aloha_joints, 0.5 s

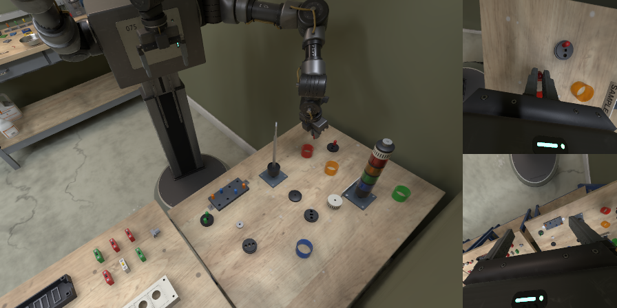R joints 133 5 -86 122 -69 39 -143, 316 -10 457, 0 0 -100, 0 100 0, 110. L joints 90 43 -126 86 -68 -9 50, 504 479 83, -4 30 -95, 99 11 -1, 11. Torso joints 786. Base. Camera 1101 -134 862, -63 24 -73, 44 90 -8
[1.569, 0.757, -2.203, 1.497, -1.180, -0.154, 0.878, 0.10, 2.320, 0.079, -1.504, 2.138, -1.206, 0.679, -2.497, 1.00, 0.786, 0.000, 0.000, 0.000]

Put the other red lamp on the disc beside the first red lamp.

[1.468, 0.644, -2.175, 1.060, -1.137, -0.016, 0.670, 0.00, 2.319, 0.079, -1.503, 2.141, -1.205, 0.677, -2.494, 1.00, 0.787, 0.000, 0.000, 0.000]
